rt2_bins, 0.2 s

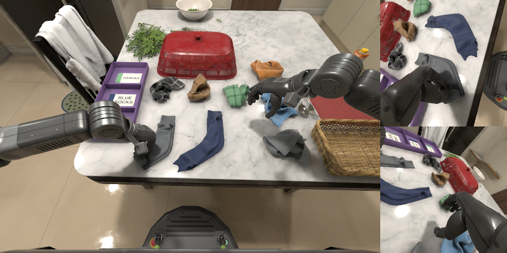R 463 -231 132, 0 0 -100, 82 57 0, 57, tips 15 11 124, 21 82 125, 4 83 125, -13 83 122, -27 85 109. L 346 159 28, -26 21 -94, -72 61 33, 1, tips 15 -39 125, 21 -55 126, 4 -54 126, -12 -53 121, -28 -55 109. Base. Head 0 52. Camera 107 0 561, 55 0 -84, 0 -100 0

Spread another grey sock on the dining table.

0 128 128 128 128 128 128 106 128 128 128 128 128 128 128 128 128 128 128 128 128 128 128 129 127 128 118 117 128 226 128 132 127 128 124 127 128 124 128 128 125 128 129 125 128 128 128 128 128 128
